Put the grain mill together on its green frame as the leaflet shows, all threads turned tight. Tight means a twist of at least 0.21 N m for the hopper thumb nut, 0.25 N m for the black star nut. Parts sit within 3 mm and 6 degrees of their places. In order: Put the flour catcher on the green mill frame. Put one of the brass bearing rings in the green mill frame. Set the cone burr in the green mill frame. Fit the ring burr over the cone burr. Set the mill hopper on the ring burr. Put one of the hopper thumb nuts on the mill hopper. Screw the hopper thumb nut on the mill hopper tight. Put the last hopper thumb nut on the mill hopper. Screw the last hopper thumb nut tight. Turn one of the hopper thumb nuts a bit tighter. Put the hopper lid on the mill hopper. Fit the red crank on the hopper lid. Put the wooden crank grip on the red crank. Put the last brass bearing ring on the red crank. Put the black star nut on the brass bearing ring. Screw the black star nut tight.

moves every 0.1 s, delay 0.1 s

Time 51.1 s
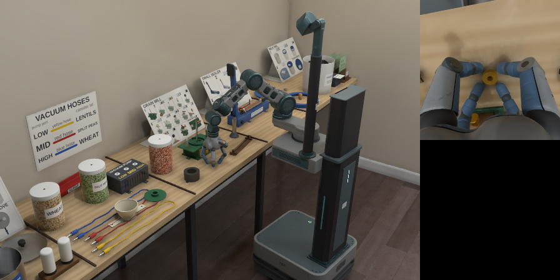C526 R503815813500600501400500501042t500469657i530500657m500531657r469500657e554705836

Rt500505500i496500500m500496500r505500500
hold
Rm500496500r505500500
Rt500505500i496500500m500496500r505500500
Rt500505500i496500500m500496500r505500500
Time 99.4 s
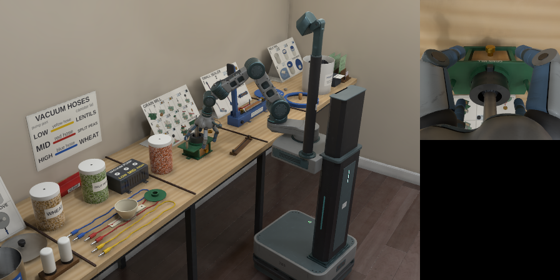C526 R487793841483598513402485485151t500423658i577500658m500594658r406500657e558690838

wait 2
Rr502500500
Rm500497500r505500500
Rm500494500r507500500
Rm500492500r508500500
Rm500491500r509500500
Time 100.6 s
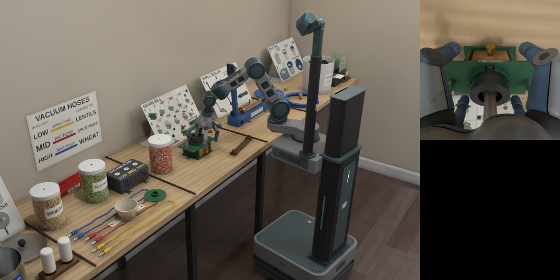C526 R487793841483598513402485485140t500421657i579500658m500580658r420500658e558690838

R503487498
R505478497500500499500
R508470495498500497500
R510465492496500495500
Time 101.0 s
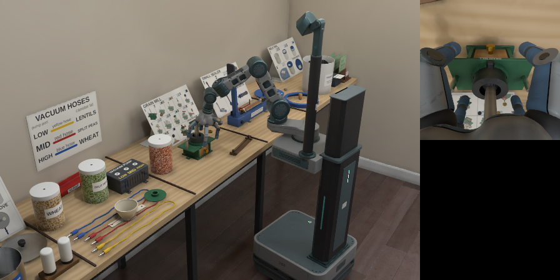C526 R489785839484598512402486485140t500421657i579500658m500580658r420500658e563687838

R514462489494500492500
R515463488493500490500
R513468489493500490500
R510473494495501492500t500505500i497500500m500497500r504500500
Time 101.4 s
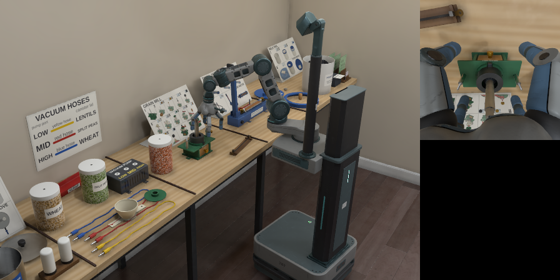C526 R495770834496600503401496486140t500421657i579500658m500580658r420500658e567685839

R507476499
R509480508499503499500i497500500m500497500r504500500
R518488521499508500500i497500500m500497500r503500500
R529494534499513500500t500504501i495500501m500495501r506500501
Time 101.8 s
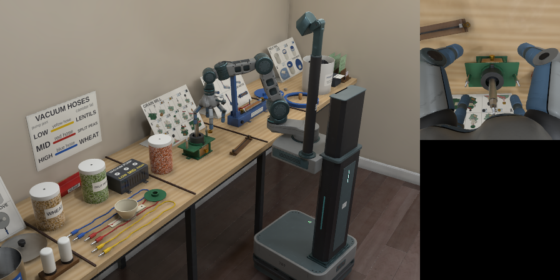C526 R500762837499600501400499491132t500425657i576500658m500577658r424500658e572684842

R536497542500516499500t500500501i498500500m500498500r501500500
R539497545500518499500t500503500i496500500m500496500r504500500
R540498546500518499500t500498499i501500499m500500499r498500499
R541498546500518500500m500501499
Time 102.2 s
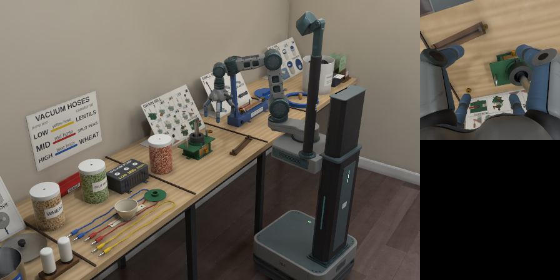C526 R516761856499600500401499516126t500428658i572500658m500573658r428500658e587681849

R541498546500518500500
R541497546500518499500t500499500r499500500
R540497546500518499500
R540498546500518499500
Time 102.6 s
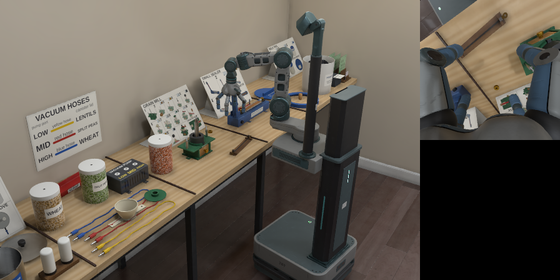C526 R533760875499600500409499542130t500425657i574500658m500574657r425500657e601680853

R540498546501518499500
R540497546501518499500
R540497546500518499500
R540498546500518500500
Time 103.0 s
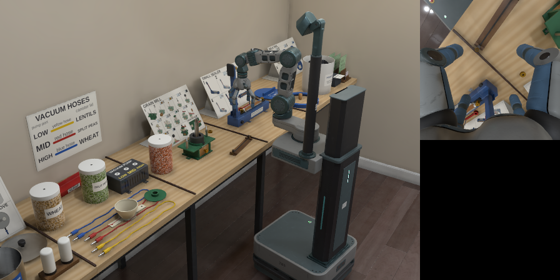C526 R550759895500600500423500564130t500425657i575500657m500574657r425500657e609681855

R539499545501517500500
R532505536501514499500
R519515522500509499500
R508519510500504499500
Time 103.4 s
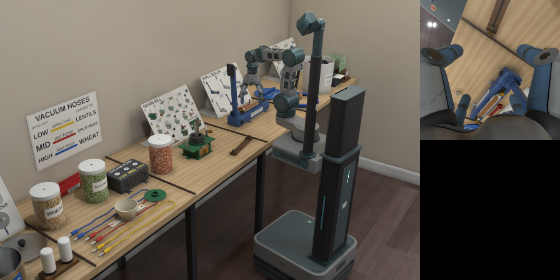C526 R563761910500600500438500578130t500425657i575500657m500575657r425500657e611681859

R502512503
hold
hold
hold
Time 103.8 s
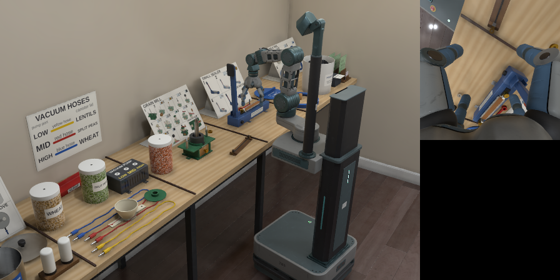C526 R564764911500600500439500579130t500425657i575500657m500575657r425500657e611680859

R500500500
B500500503
B499500509
B498500517
B497500524
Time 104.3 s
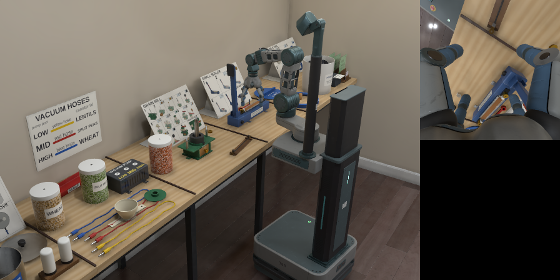C526 R563765910500600500437500578130t500425657i575500657m500575657r425500657e610680858

B496500531
B495500537
R500499499 B494500543
B493500549
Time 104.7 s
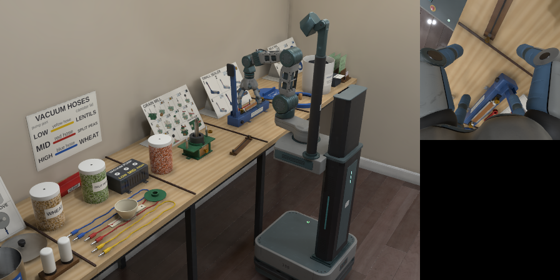C526 R555764900500600500430500571130t500425657i575500657m500575657r425500657e607680853

B492500554
B492500559
R500500499 B491500564
B491499569
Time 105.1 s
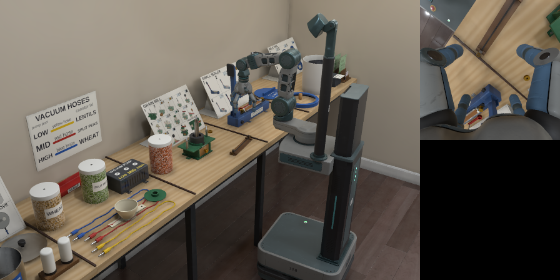C526 R545764882500600500419500558130t500425657i575500657m500575657r425500657e605680844

R500500499 B490499573
B490499576
B489499578
B489499581
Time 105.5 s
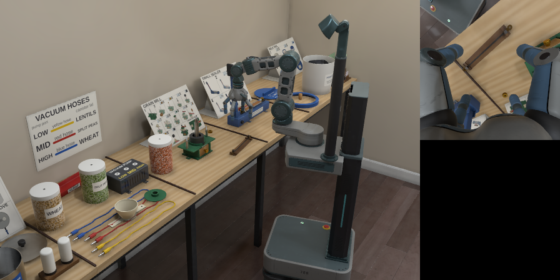C526 R537764856500600501408500539130t500425657i575500657m500575657r425500657e603680832

R500500500 B489499583
B489499584
B488499584
B488499584
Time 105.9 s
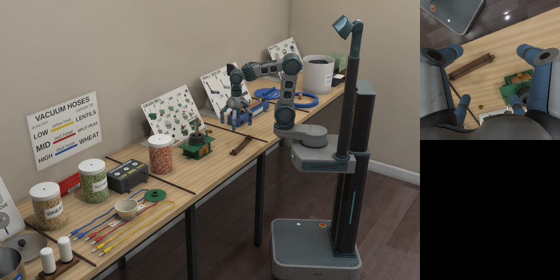C526 R535764825500600501401500514130t500425657i575500657m500575657r425500657e605680819

B489499583
B489499582
B489499580
B490499577
